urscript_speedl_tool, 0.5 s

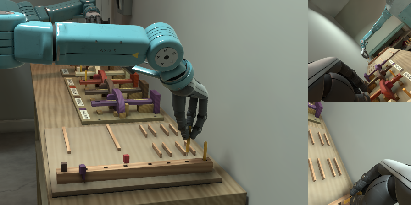R 86 321 881, 3 100 2, 69 -3 72, 0, tips 15 39 124, 24 52 126, 6 51 125. L -211 261 1699, 19 85 -49, -31 53 79, 5, tips 16 -37 125, 21 -56 125, 4 -57 125. Base. Camera 424, 1 28 96, 100 -4 0

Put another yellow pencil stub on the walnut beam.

speedl(in_tool([0.019, 0.006, -0.016, 0.00, 0.00, -0.02]), a=5) # right
rq_move(255) # right
set_thumb([0.000, 0.000, 0.000]) # right
set_index([0.000, 0.000, 0.000]) # right
set_middle([0.000, 0.000, 0.000]) # right
speedl(in_tool([0.000, 0.000, 0.000, 0.00, 0.00, 0.00]), a=5) # left
rq_move(240) # left
set_thumb([0.000, 0.000, 0.000]) # left
set_index([0.000, 0.000, 0.000]) # left
set_middle([0.000, 0.000, 0.000]) # left
set_base([0.000, 0.000, 0.000])
